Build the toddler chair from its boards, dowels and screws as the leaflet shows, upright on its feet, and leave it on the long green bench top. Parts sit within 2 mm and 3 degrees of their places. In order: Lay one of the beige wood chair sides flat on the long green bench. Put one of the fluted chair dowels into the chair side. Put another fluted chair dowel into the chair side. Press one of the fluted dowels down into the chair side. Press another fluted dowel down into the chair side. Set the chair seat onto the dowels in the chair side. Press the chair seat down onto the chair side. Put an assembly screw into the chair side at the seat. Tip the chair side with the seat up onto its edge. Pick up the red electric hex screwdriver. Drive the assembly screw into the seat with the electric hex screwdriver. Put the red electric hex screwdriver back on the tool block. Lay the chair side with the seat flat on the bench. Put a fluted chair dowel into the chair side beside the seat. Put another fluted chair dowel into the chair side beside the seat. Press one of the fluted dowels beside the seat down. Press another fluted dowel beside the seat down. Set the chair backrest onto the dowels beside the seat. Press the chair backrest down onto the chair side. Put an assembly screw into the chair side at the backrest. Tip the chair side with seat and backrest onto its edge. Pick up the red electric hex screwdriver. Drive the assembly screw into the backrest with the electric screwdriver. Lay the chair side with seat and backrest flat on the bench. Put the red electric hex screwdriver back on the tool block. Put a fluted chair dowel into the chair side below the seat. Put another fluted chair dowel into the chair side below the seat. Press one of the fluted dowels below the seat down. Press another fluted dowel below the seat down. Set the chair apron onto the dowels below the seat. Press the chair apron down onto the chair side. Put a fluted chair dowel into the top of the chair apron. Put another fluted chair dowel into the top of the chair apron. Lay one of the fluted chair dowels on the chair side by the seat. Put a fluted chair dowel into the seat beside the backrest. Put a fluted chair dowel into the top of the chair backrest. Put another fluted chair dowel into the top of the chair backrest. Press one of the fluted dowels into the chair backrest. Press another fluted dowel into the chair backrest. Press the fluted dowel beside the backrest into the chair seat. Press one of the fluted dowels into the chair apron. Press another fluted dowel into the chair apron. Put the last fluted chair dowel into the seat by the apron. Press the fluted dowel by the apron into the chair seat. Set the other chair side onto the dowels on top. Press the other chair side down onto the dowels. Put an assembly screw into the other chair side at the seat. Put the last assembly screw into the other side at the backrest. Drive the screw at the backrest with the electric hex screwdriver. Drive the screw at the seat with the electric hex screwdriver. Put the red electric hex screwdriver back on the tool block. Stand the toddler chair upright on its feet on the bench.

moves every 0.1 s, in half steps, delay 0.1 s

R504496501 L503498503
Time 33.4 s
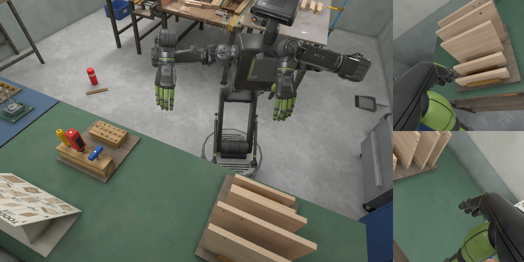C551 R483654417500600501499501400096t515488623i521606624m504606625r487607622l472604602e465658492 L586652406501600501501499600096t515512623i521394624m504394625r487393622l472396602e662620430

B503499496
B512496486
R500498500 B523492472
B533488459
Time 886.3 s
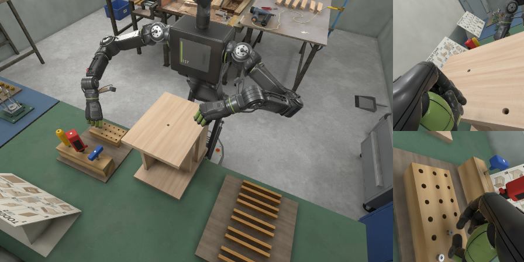C551 R384727437484598494535500406004t517532607i519558608m506544566r490541560l479540554e389670536 L513661392466594505594534511000t521456580i518452625m507456574r490460567l478461559e610661420

Rm500500506r500500502
Rm500500504r500500502l500499503
R501496503m500500503
Rr500500502
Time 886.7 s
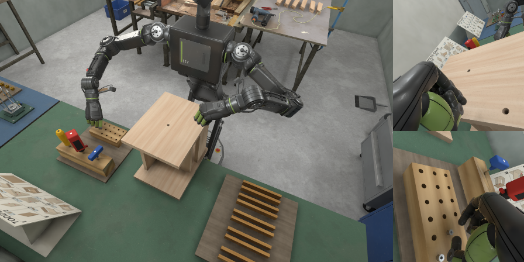C551 R384727437484599494535500406010t517529606i518565608m506543573r490541563l479539557e389670536 L513661392466594505594534511000t521456580i518452625m507456574r490460567l478461559e610661420

Rl500500501
R502496501r500499501
Rr500499501
hold
Rr500500501
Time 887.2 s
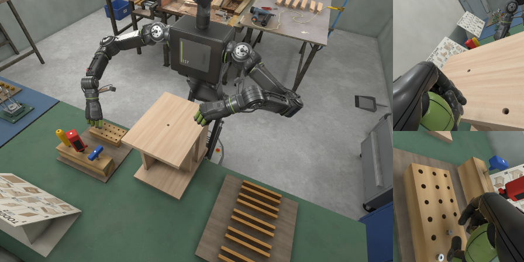C551 R384727437484599494535500406010t517529606i518565608m506544574r490540566l478539559e389670536 L513661392466594505594534511000t521456580i518452625m507456574r490460567l478461559e610661420

hold
R501500503
R501510503
R501520503
R501522503
R499518502
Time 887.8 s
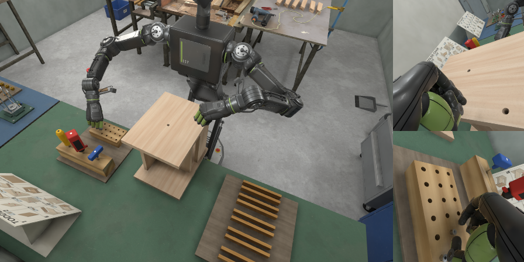C551 R384730438484599494535500406010t517529606i518565608m506544574r490541566l478539559e389671536 L513661392466594505594534511000t521456580i518452625m507456574r490460567l478461559e610661420

R501510503
hold
R501500503
Rt501500500
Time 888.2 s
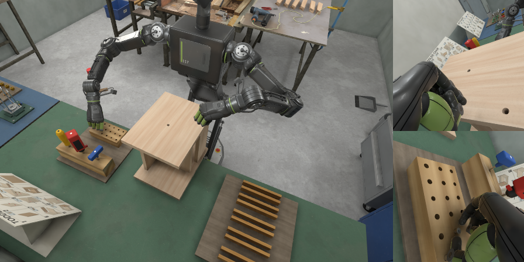C551 R384732438484598494535500406010t517529606i518565608m506544574r490541566l478539559e390672536 L513661392465594505593534511000t521456580i518452625m507456574r490460567l478461559e610661420

hold
hold
R501506503t501500500
R501510503t500505500i500494499
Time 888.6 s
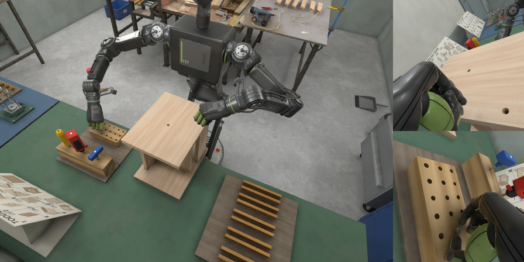C551 R384732438484598494535500406010t517529606i518565608m506544574r490541566l478539559e390672536 L513661391466594505593534511000t521456580i518452625m507456574r490460567l478461559e610661420

R501510503
R501510503i501495500
Ri501495500
Rt501502500i500495500
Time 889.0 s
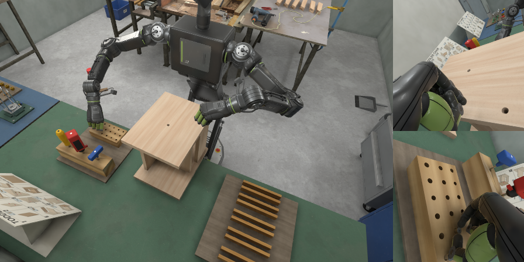C551 R384732438483598494535500406003t516534606i518559608m506544574r490541566l478539559e390673535 L514661392465594505593534511000t521456580i518452625m507456574r490460567l478461559e610661420

Rt501502500i500495500
Rt501504500i500501500
Rt502500500i501498499
Rt502502498i501496498m500500497r500500497l501501498
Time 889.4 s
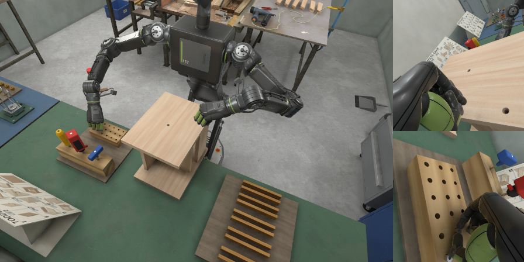C551 R384732437484598494535500406000t516535606i519557608m506544574r490541566l478539559e390673535 L513661391465594505593534511000t521456580i518452625m507456574r490460567l478461559e610661420

hold
Rt501503499m500500497r500500497l501501497
Rm500500497r500500497
hold
Ri500496499m500500497r500500497l500500498
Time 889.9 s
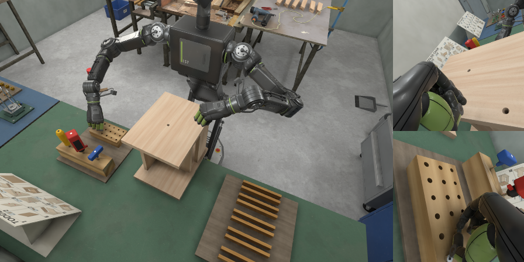C551 R384733437484598494535500406000t516535606i519556607m506544570r490541562l479540556e390673535 L513661391465594505593534511000t521456580i518452625m507456574r490460567l478461559e610661420

hold
Rm500500497r500501497l500500498
hold
hold
Rm500501498r499501499l500501499
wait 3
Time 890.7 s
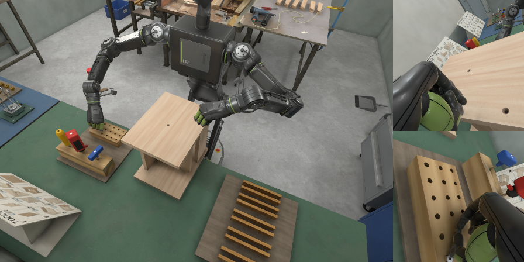C551 R384733437484598494535500406000t516535606i519555608m506545564r490542557l478541553e390673535 L513661391465594505593534511000t521456580i518452625m507456574r490460567l478461559e610661420

hold
R502496505
R502488505
R501482503
R499478502t501502499i501497498m500500501
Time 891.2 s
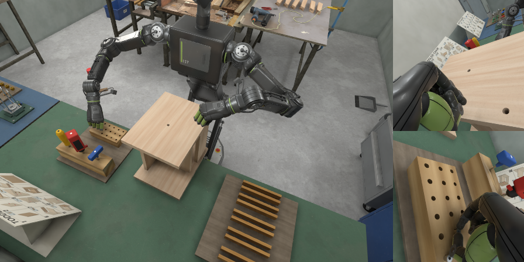C551 R384731438484599494535500406000t517536606i519555608m506545564r490542557l478541553e390672536 L513661391466594505594534511000t521456580i518452625m507456574r490460567l478461559e610661420

R499476502t501501499m500499502r500500501l500500501
R499476502m500499503r500500502
Rt500501499l501499502
R502494501
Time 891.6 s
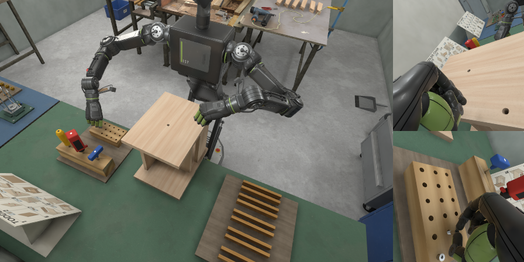C551 R384727438484598494535500406000t518535606i519554607m506544566r490542559l478541554e389671536 L513661392465594505593534511000t521456580i518452625m507456574r490460567l478461559e610661420

hold
hold
Rt500501500i500499500
R502496501t501500500i500499500
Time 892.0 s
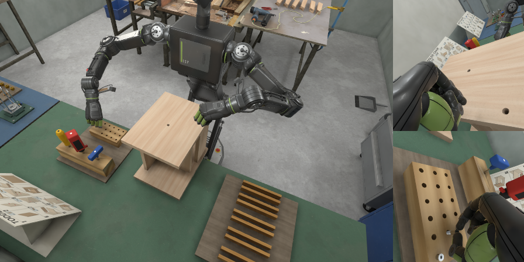C551 R384727438484599494535500406000t518535606i519554607m506544567r490542560l479540555e389670536 L513661392466594505594534511000t521456580i518452625m507456574r490460567l478461559e610661420

Rt500498500i500502500
Rt500495501i500505500
Rt500493501i499510500m500500502r500499501l500500501
Rt500497500m500500504r500498503l500500502
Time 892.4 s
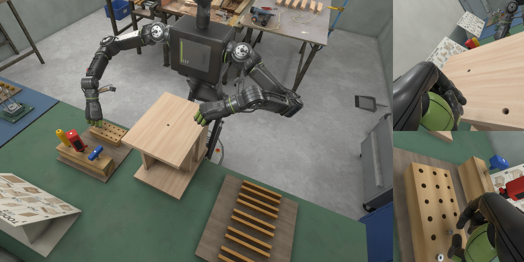C551 R384727438484599494535500406005t518531607i519558607m506544567r490542560l479540555e389670536 L513661392466594505594534511000t521456580i518452625m507456574r490460567l478461559e610661420

Ri499505500m500500505r500498503
Rm500500504r500499503l500500502
Rm500500503r500500502l500500502
Rr500500502
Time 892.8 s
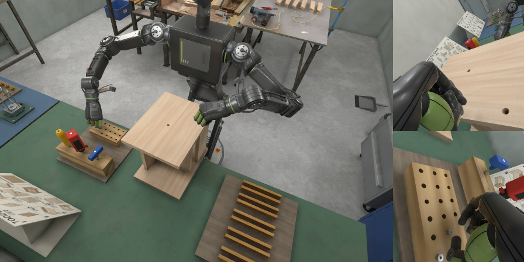C551 R384727438484599494535500406010t518529606i518564608m506543572r490540563l478540557e389670536 L513661392466594505594534511000t521456580i518452625m507456574r490460567l478461559e610661420

R502496501r500500502l500500501
Rl500500501
hold
Rl501499501
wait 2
R502512505
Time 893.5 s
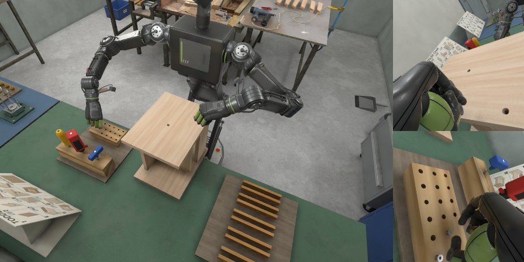C551 R384727438484599494535500406010t518529606i518565608m506543574r490540566l479539560e389670536 L513661392466594505594534511000t521456580i518452625m507456574r490460567l478461559e610661420

R501528507
R502532505
R501524503
hold
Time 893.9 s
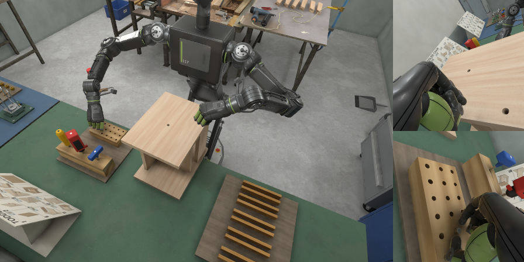C551 R384732438484598494535500406009t517530606i518565608m506543574r490540566l479539560e390672536 L513661392466594505594534511000t521456580i518452625m507456574r490460567l478461559e610661420

R500510504t500505500i500495500
hold
Ri500495500
R501508503i501495500
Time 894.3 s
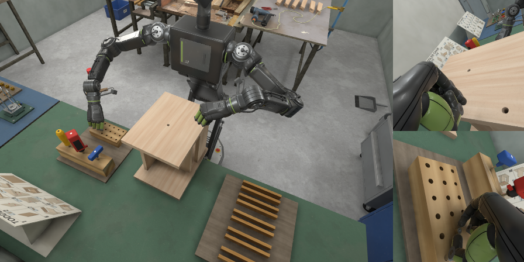C551 R384732438483598494535500406004t516533606i518560608m507543574r490540566l479539560e390672536 L514661392465594505593534511000t521456580i518452625m507456574r490460567l478461559e610661420

Ri500495500
Rt501502501i500495500
Rt501499500i500499499
Rt501501498i500498498m500500497r500501498l500500498
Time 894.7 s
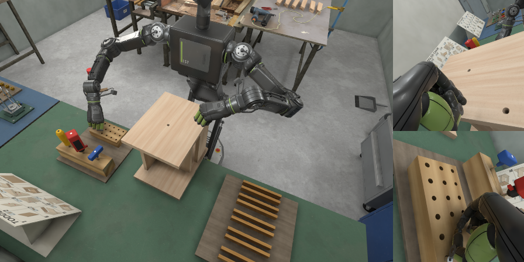C551 R384733438484598494535500406000t517535606i518556608m507543574r490540566l479539560e390673536 L513661391465594505593534511000t521456580i518452625m507456574r490460567l478461559e610661420

Rr500500497
Rt502502499i501496499m500500497r500500497l501500497
Rm500500497r500500497
Rt501502500m500500497r500500497l501501498
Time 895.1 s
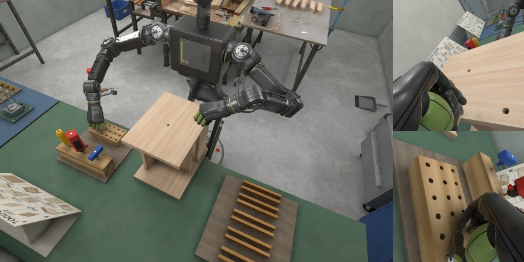C551 R384733438484598494535500406000t517535605i519556607m507544570r490540563l479539557e390673536 L513661391465594505593534511000t521456580i518452625m507456574r490460567l478461559e610661420

Rm500500497r500500497l500500498
hold
Rm500500497r500501498l500500498
hold
hold
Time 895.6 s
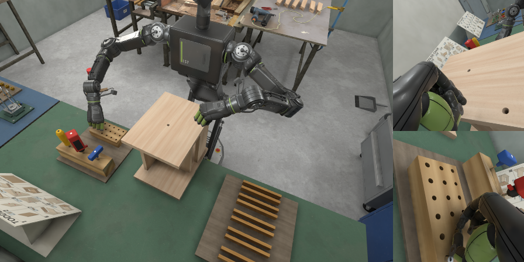C551 R384733438484598494535500406000t517535605i519556607m507544567r490540559l479539554e390673536 L513661391465594505593534511000t521456580i518452625m507456574r490460567l478461559e610661420

Rm500501499r500501499l500501499
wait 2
Rr499501499l500501499
R502494505
R500486504
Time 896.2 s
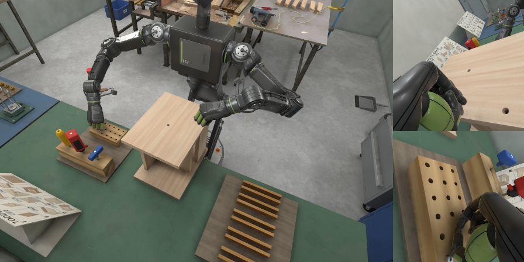C551 R384733438484598494535500406000t517535605i519556607m507545564r490542558l478541552e390673536 L513661391465594505593534511000t521456580i518452625m507456574r490460567l478461559e610661420

R499478504
R499474502i500497499m500500501l501500501
R501474503m500500502r500500502l501499502e494484500
R501474503
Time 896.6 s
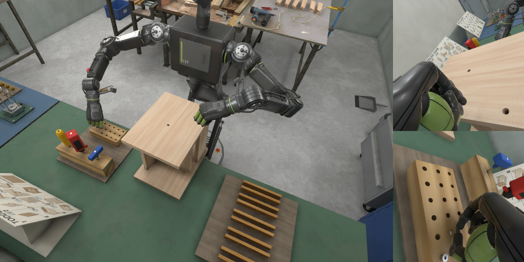C551 R384729438484598494535500406000t517535606i519555608m507545565r490542557l478541552e389671537 L513661392466594505594534511000t521456580i518452625m507456574r490460567l478461559e610661420

R502468501m500499502
R502460501t500502499r500499501l500500501
R500454500
R500456500
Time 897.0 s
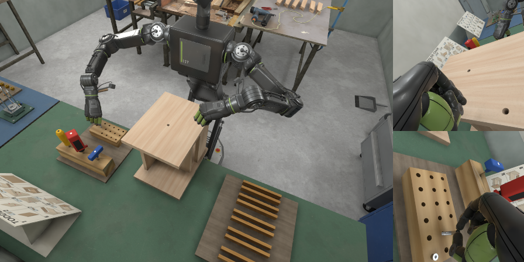C551 R384722438484598494535500406000t517535606i519555608m507544567r490541560l478540554e388668537 L513661392466594505594534511000t521456580i518452625m507456574r490460567l478461559e610661420

R501472503
hold
hold
R502498501
R507492499500502500500 L504498501501498498500
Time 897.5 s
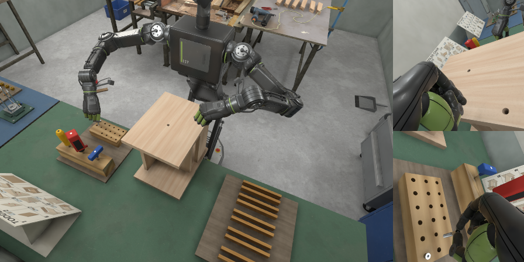C551 R384717439484598494535500406000t517535606i519555608m507543567r490541560l478540554e388666537 L513661392466594505594534511000t521456580i518452625m507456574r490460567l478461559e610661420

R532466485499512497500 L512496503500486494500
R561438471499522497500 L522496504500474489500
R576424466500526496500 L526496506501468487500
R579422465500526496500 L528496505502466486500
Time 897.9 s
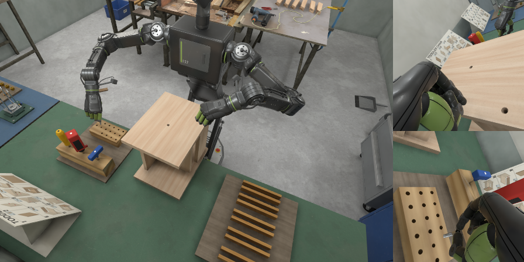C551 R390711435485599495527499404000t517535606i519555608m507543567r490541560l478540554e387666535 L515661392470595502593529520000t521456580i518452625m507456574r490460567l478461559e613659421

R577424464500526496500 L528498505502466486500
R575426463500528496500t500503499i500497499 L528500505502468486500
R575426463500528496500t500504499m500501499r500501499l501500499 L533500505500468483500
R577424464500526496500i501496498 L539502505500468483500
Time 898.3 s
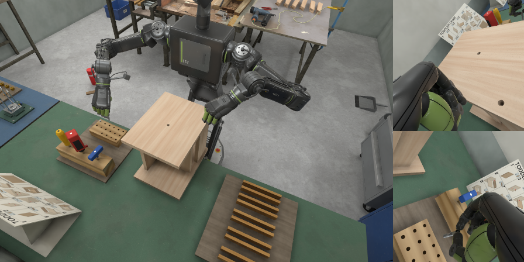C551 R407695427487599498507499400000t517535606i519555608m507543567r490541560l478540554e388669521 L522661392480598497588519544000t521456580i518452625m507456574r490460567l478461559e617654424

R577424464500526494500t501504498m500501498r500501498l500501498 L541504506502466486500
R576424466500526494500 L538506507502466486500
R576424466500526496500 L535508505502468484500
R576424466500528496500e535446396 L531510504502468484500
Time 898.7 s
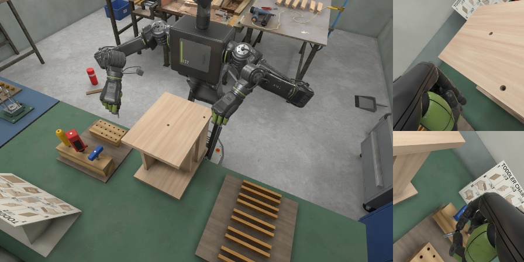C551 R423679419490600500487499401000t517536606i519555608m507545565r490542558l478541553e393668498 L530663393493600494576509565000t521456580i518452625m507456574r490460567l478461559e619651426

R576426466501528496500e533418408 L530508506500468483500
R574426467501526496500e534400421 L525504508502470486500
R575426468500526496500e542392428 L503488520506480500500
R575428468500526496500e551390438 L477472536512490513500e485496483
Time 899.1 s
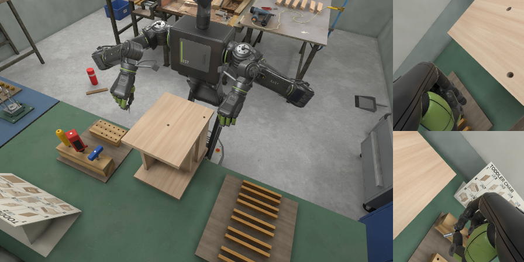C551 R440663411493600502467500406000t518536606i519555608m507545565r490542558l478541552e401651478 L537665393506600495559501581000t521456580i518452625m507456574r490460567l478461559e618650424

R578430467500526496500e563390445 L464462542513496520500
R579436465498528495500e572392454 L461462543514496523500
R585458461499530493500e584406458 L461464543514496523500
R590478459500532494500e597416462 L467466540513498520500
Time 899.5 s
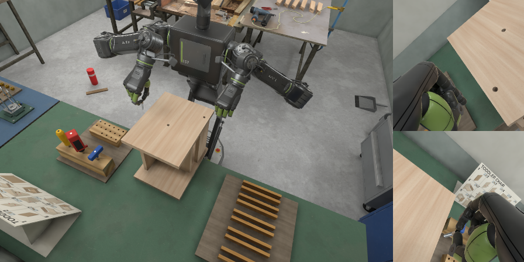C551 R457649403497600503448501414000t518536606i519555608m507545565r490542558l478541552e414627466 L531658401492600505554500584000t521456580i518452625m507456574r490460567l478461559e614649421

R593502457500532496500e605432464 L479478526510500513500
R585522461498530495500e600452471
R555538475497520497500e565478483
R523544492e523504490
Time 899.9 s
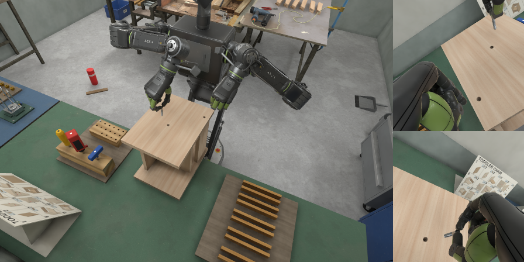C551 R477649394501600504430504429000t518536606i519555608m507545565r490542558l478541552e436612458 L526654406483598511553500585000t521456580i518452625m507456574r490460567l478461559e612648419

R502530501499502497500e502512494
R496510505t499504498i500497499 L494496504
Rt499503498i500498499m500500501l501499501
Rm500499502r500500501
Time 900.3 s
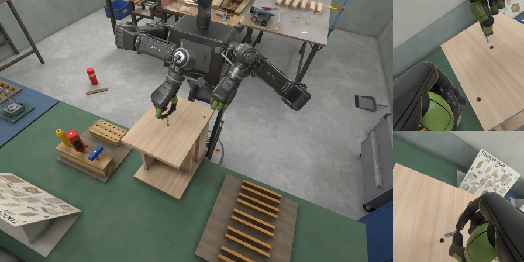C551 R479655392503600503427504432000t517536606i519555608m507545565r490542558l478541552e438613457 L526654406483598511553499585000t521456580i518452625m507456574r490460567l478461559e611648418

Rr500499502l501499502 L503498503
Rm500500502
R497498503
R494498504 L499498504
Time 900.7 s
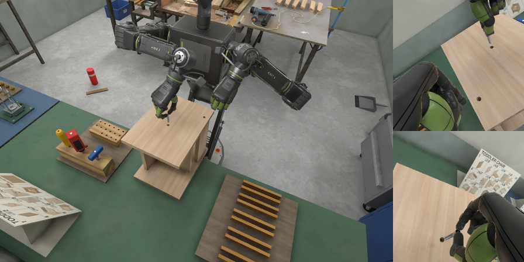C551 R480655392503600503427504432000t516536606i519555608m507544567r490541560l479540554e438613457 L526654406483598511553500585000t521456580i518452625m507456574r490460567l478461559e612648419

hold
hold
hold
R501502507493500501500
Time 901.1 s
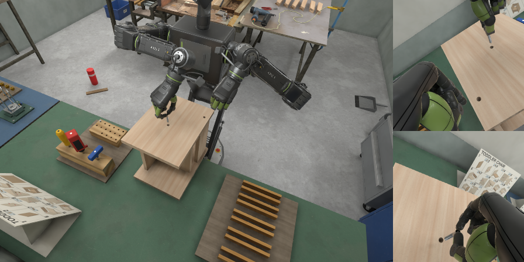C551 R479655392503600503427504432000t516536606i519555608m507544568r490541560l479540554e438613457 L526654406483598511553500585000t521456580i518452625m507456574r490460567l478461559e612648419

R503508510488500504500
R502512512486500503500
R503512510487500501500
R501506507491500501500
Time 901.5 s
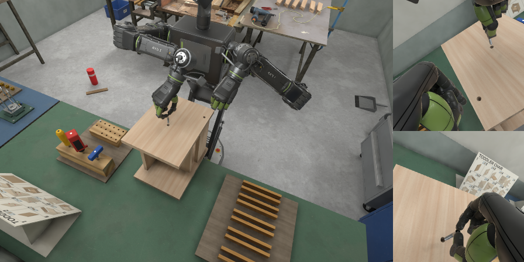C551 R480657393500600496427497432000t516536606i519555608m507544568r490541560l479540554e436613458 L526654406483598511553500585000t521456580i518452625m507456574r490460567l478461559e612648419

hold
hold
R499500504
R497504503
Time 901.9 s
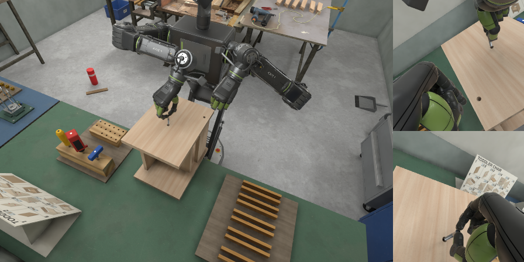C551 R480658393500600492427494432000t516536606i519555608m507544568r490541560l479540554e435614458 L526654406483598511553500585000t521456580i518452625m507456574r490460567l478461559e612648419

R497508503
R499512504
R499514504
R499514504
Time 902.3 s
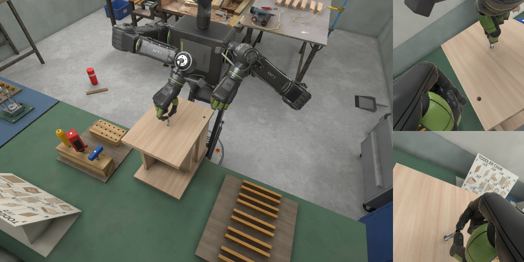C551 R480661393500600492427495432000t516536606i519555608m507544568r490541560l479540554e435615457 L526654406483598511553500585000t521456580i518452625m507456574r490460567l478461559e612648419

R499512504
R499512504
R499508504
hold
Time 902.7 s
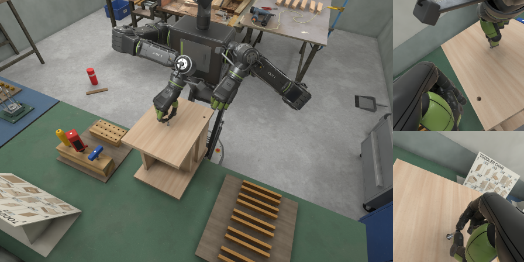C551 R480664393500600492427495432000t516536606i519555608m507544568r490541560l479540554e435617457 L526654406483598511553500585000t521456580i518452625m507456574r490460567l478461559e612648419

hold
hold
Rt500501499i500498499
Rt500501500i500499500
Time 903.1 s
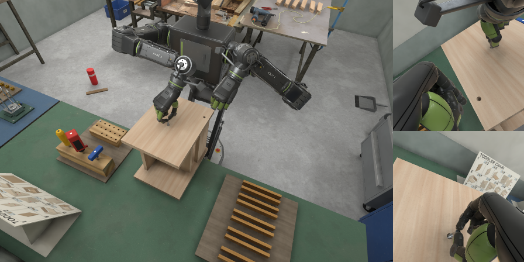C551 R480664393500600492427495432000t516536606i519555608m507544568r490541560l479540554e434617457 L526654406483598511553500585000t521456580i518452625m507456574r490460567l478461559e612648419

Rt500498500i500502500
Rt500495501i499505500
Rt500492501i499510500m500500502r500500502l500500501
Rt501495500l500500502
